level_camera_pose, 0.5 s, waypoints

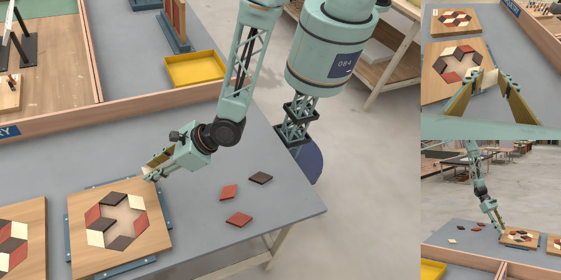R -155 812 553, -68 73 6, 8 -1 100, 46. Base. Camera 928, 4 76 65, 100 -5 0
R461703388432573506508499600046 B500500500

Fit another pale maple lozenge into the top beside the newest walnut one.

R427703362432573511517501599036
